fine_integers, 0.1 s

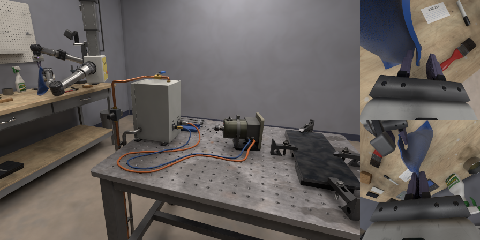R 526 76 278, 0 0 -100, 92 39 0, 4. L 444 112 124, 27 -72 -64, -94 -35 0, 34. Base. Camera -427 2515 443, -18 -93 -31, -98 19 0
52551,7551,27848,17267,26210,-2,435,44449,11152,12447,20341,-14177,9487,3388,0,0,0

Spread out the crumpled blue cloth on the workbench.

52503,7548,27842,17230,26244,10,0,44787,10269,11548,20343,-14187,9463,3389,-9,5,0
